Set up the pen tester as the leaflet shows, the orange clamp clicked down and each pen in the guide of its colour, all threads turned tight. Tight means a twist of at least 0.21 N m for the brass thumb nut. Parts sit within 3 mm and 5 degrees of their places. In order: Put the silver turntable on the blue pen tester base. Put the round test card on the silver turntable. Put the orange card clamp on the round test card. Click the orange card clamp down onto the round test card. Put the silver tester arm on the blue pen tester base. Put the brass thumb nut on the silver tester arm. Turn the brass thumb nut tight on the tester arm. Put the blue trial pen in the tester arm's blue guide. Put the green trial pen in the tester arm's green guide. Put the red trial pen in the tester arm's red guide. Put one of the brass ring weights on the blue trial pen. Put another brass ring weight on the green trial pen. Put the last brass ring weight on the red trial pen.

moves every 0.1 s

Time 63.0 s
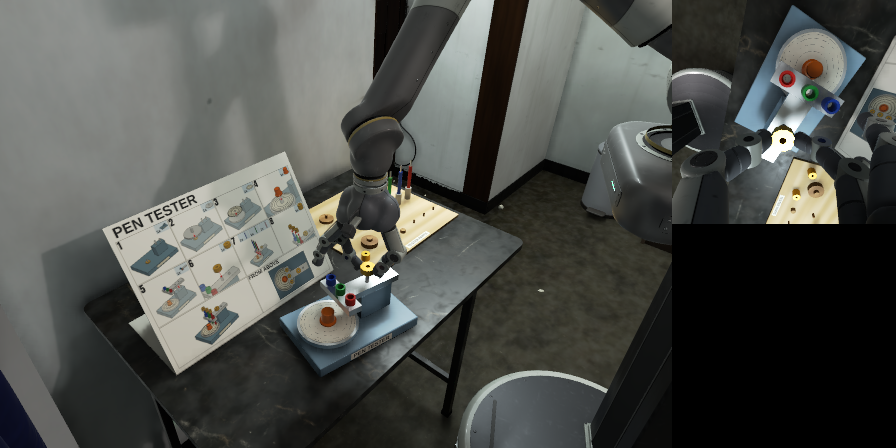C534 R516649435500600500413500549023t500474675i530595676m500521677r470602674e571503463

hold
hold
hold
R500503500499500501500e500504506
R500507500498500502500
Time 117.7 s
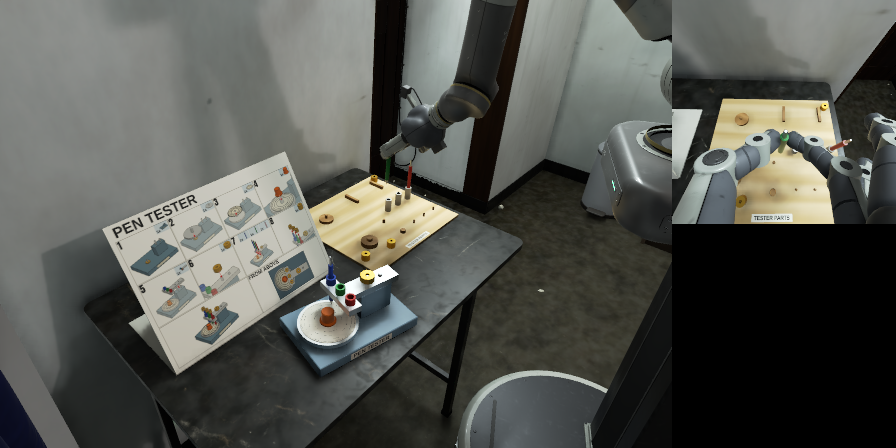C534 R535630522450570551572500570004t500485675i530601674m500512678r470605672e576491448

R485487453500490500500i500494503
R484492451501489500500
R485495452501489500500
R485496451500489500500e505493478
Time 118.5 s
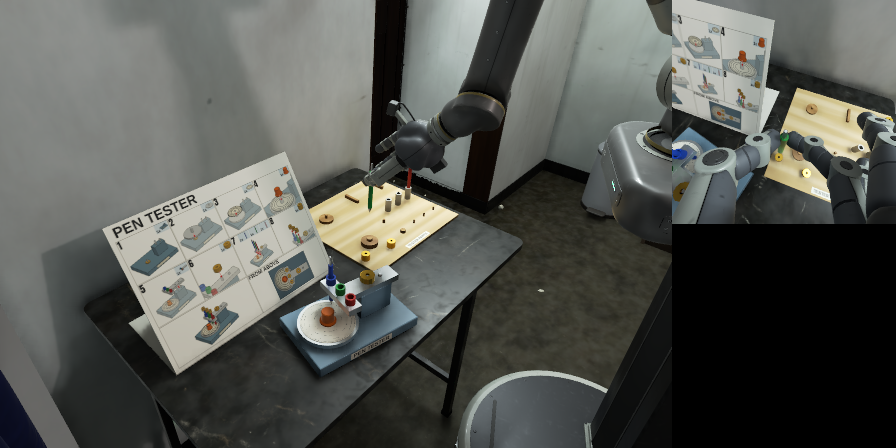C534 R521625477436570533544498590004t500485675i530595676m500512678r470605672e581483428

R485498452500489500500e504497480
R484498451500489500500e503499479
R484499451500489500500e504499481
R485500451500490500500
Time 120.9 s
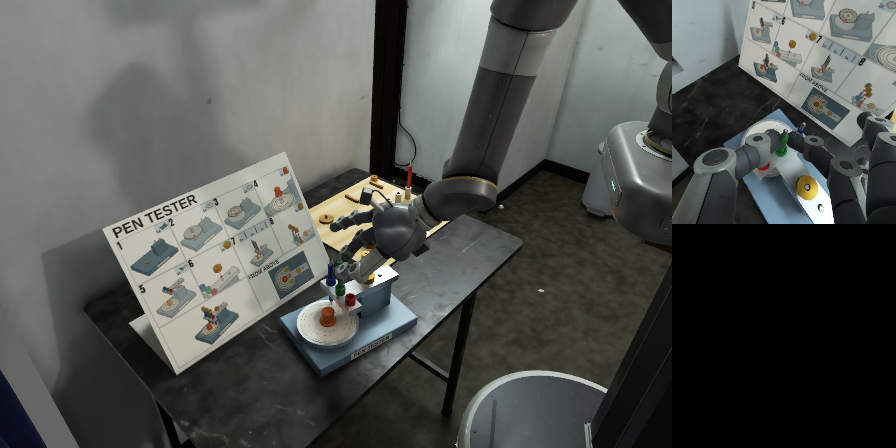C534 R504644427428568511512496599004t500485675i530595676m500512678r470605672e569501401

R500518500
R501518500
R500511500
hold
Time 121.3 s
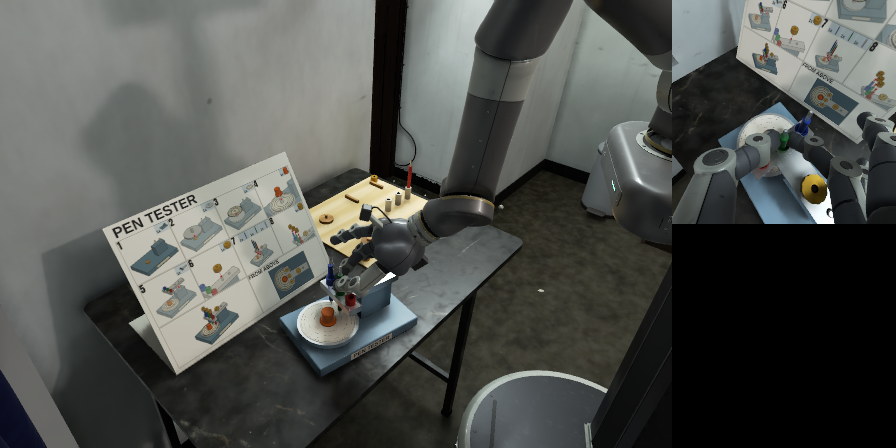C534 R504651427428568511512496599004t500485675i530595676m500512678r470605672e564507400

hold
hold
hold
hold
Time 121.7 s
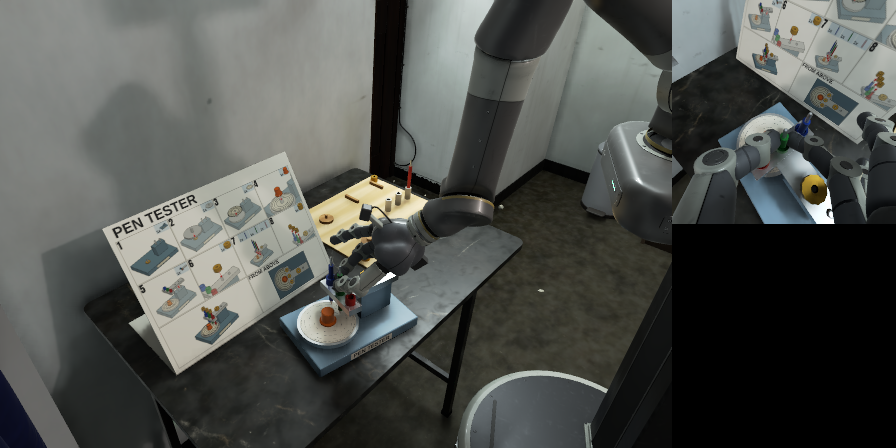C534 R504651427428568511512497599004t500485675i530595676m500512678r470605672e564507400

R500499500t500505498m500491497r500501499
Rt500501500m500499500r500501500
Rt500498500m500501500r500501500
Rt500497500m500502499
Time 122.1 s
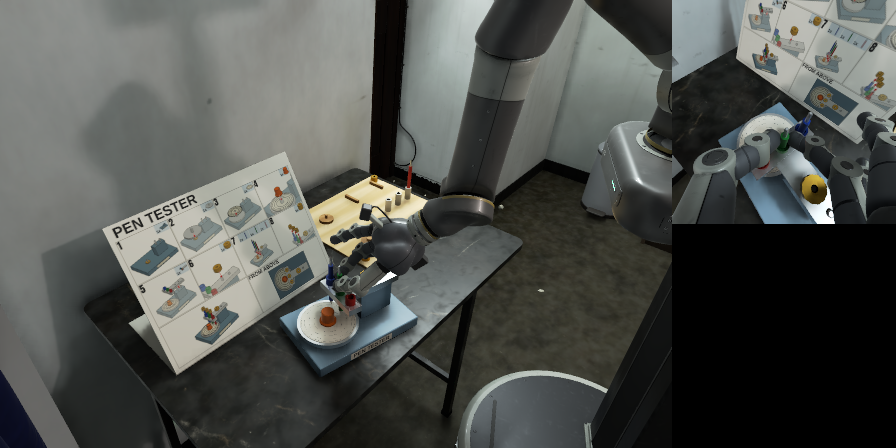C534 R504650427428568511512497599008t500483676i530595676m500514679r470605672e565507400

Rt500496500m500503499
Rt500492500i500508496m500509500r500505497
Ri500517491m500508500r500512491
Rt500495500i500520488r500509493
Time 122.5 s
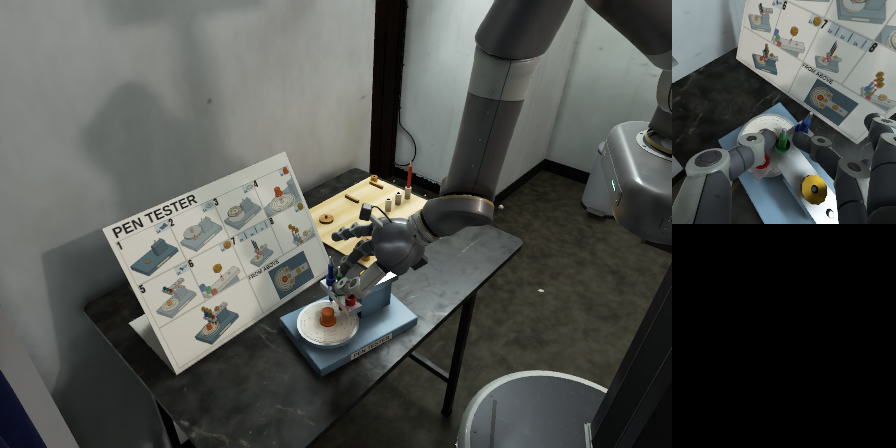C534 R504650427428568511512497599022t500476676i530606671m500521678r470611668e565507400

Ri500519487m500502500r500513490
R500496500i500513490r500511491
R500484500i500510492
R501472503r500504496
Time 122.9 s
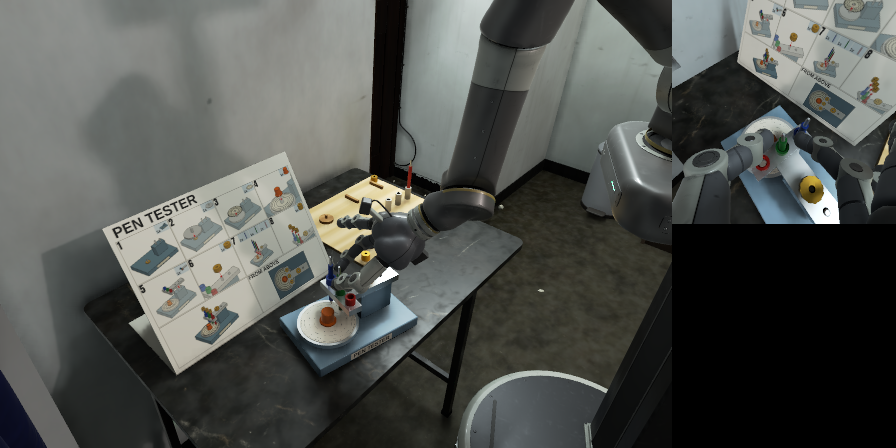C534 R504646427428568511512496599024t500475676i530622659m500523678r470621661e566504401

R506466513500502500500r500504496
R510468524500504500500
R514479536500505500500i500501499e513480518
R518489544500506499500e505489521
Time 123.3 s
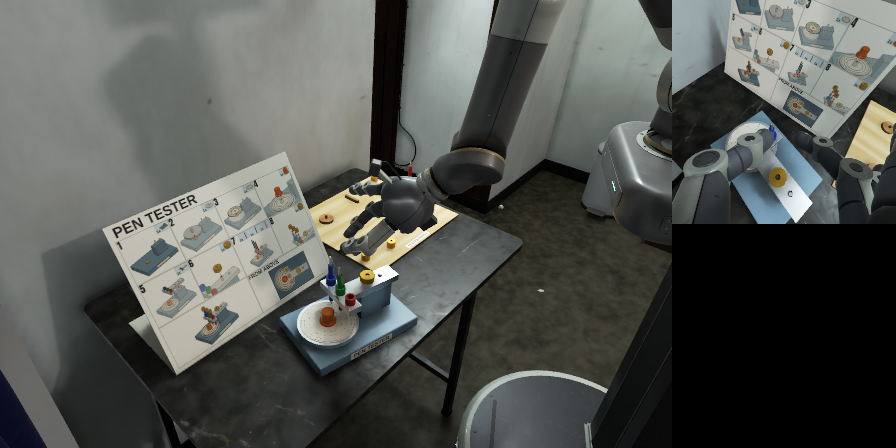C534 R509634439429568516519496598024t500475676i530624657m500523678r470621661e574492408

R519495547499507500500e500494524
R519497548499508500500e497498524
R519499547500509500500
R518500547500509500500
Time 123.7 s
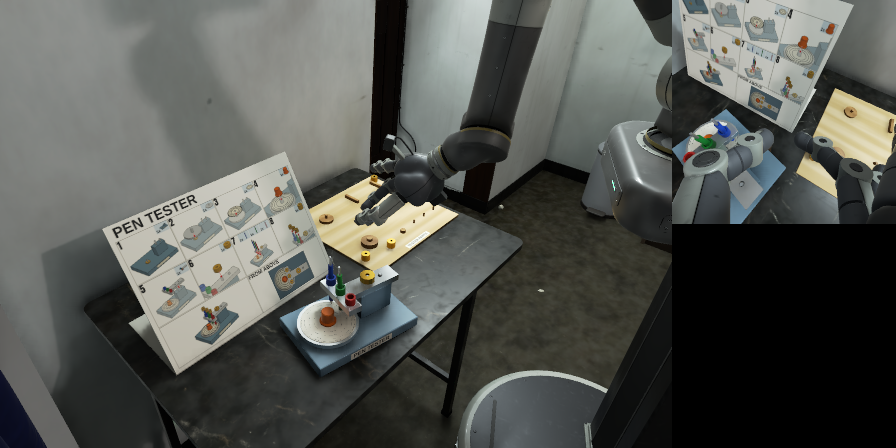C534 R518633461431568524531497595024t500475676i530625657m500523678r470621661e574490418

R519501547500509500500
R519500548499510500500e498501522
R519499547499510500500
R519500547500511500500
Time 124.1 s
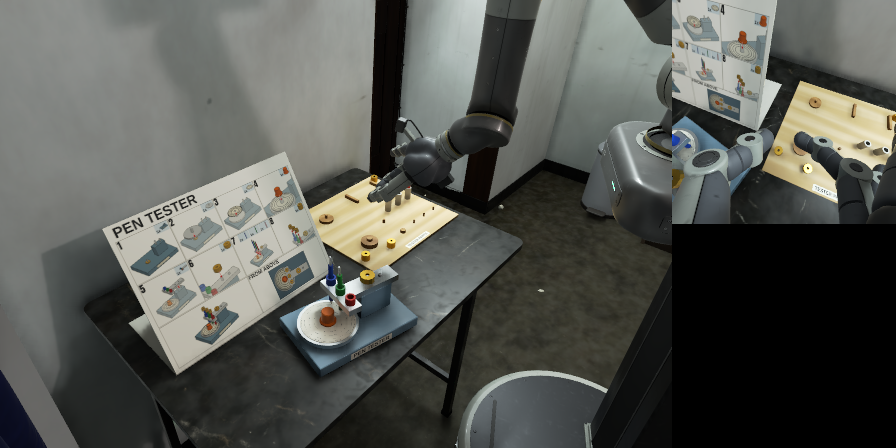C534 R526633482435569533545499589024t500475676i530625657m500523678r470621661e573490430

R519500548500511500500
R519500547500510499500e500502521
R519500547499510499500e500503520
R519500547499511500500
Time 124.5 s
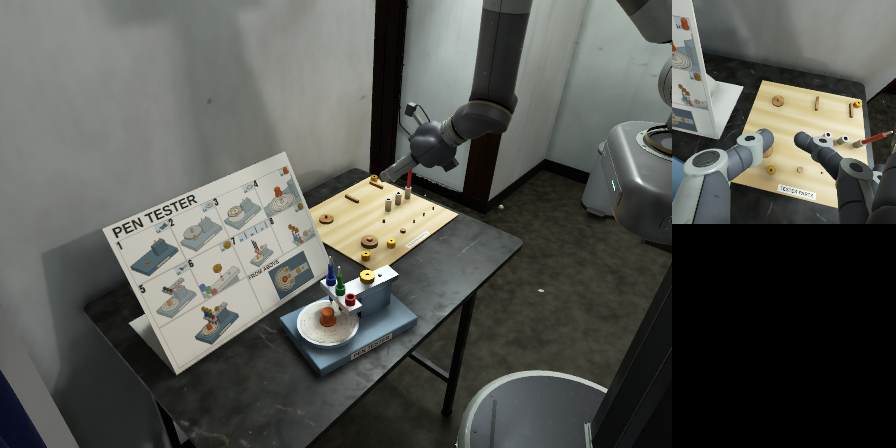C534 R535633504442570542559499581024t500475676i530625657m500523678r470621661e573492440

R519500547500511500500
R519500548500510500500
R519500547499509500500e503504523
R519501547499509499500
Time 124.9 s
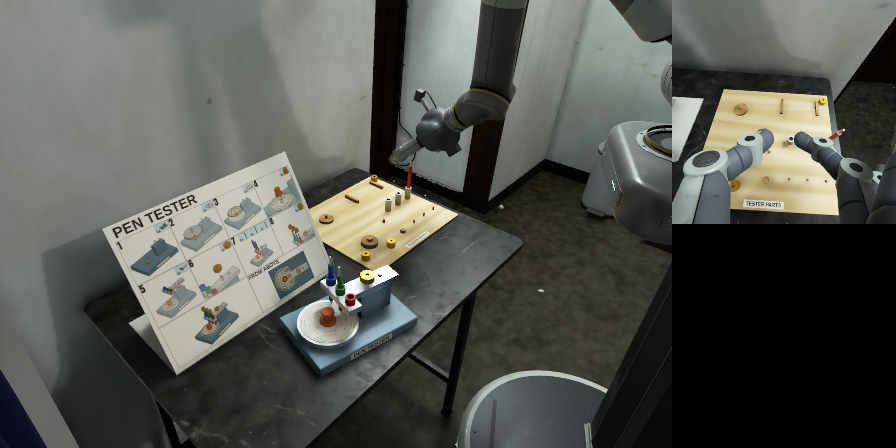C534 R544633525449570550570500571024t500475676i530625657m500523678r470621661e574493452

R518502547500508499500
R518505547500507500500
R519510546500507500500e500515529
R516518540500506500500e495522526
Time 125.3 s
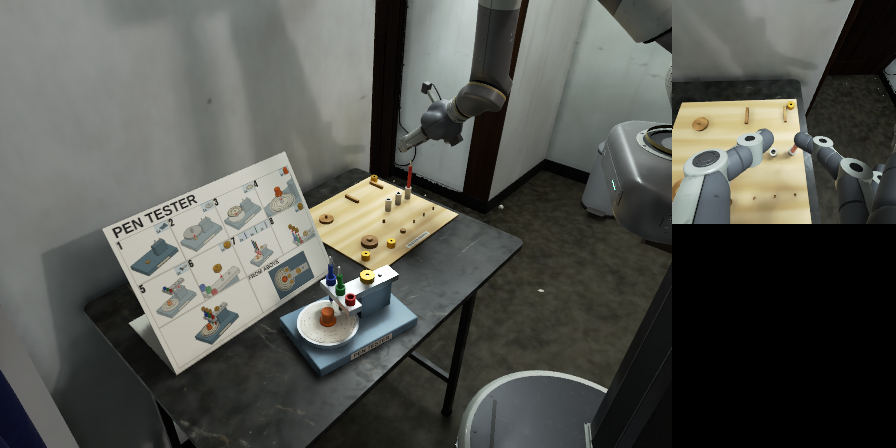C534 R553637546455570555577500563024t500475676i530625657m500523678r470621661e576498465

R509530524e488531523
R504537509500502500500e483535517
R501534502e485531512
R500525499e489523507
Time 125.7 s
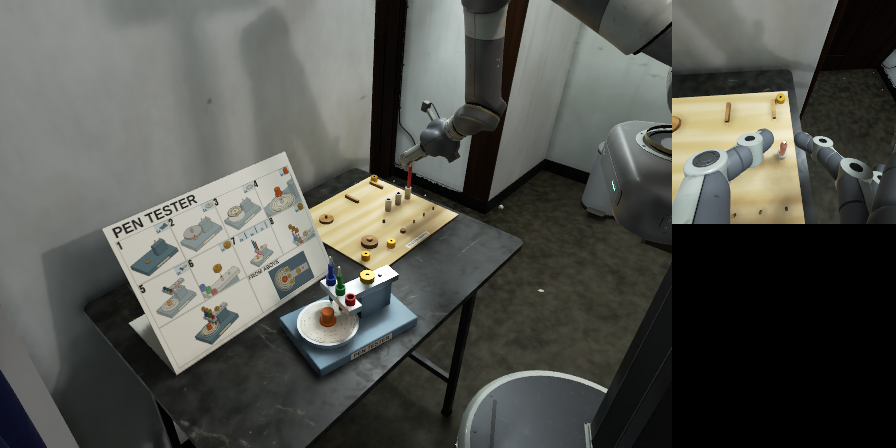C534 R554652551456571556579501561024t500475676i530625657m500523678r470621661e571512473

R501512499
hold
hold
hold
R501505499500500499500
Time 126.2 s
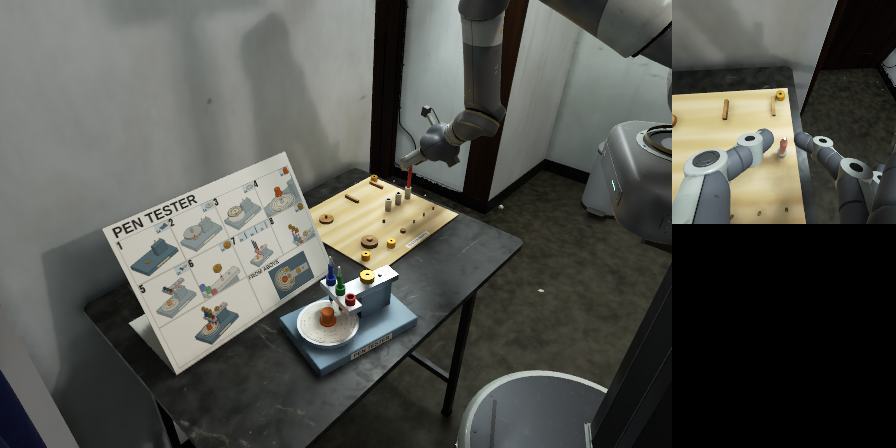C534 R554653550456570556579500561024t500475676i530625657m500523678r470621661e569515474

R501510499
R501511499
R501509500t500504500m500496500r500504496
R501506500t500505500m500495500
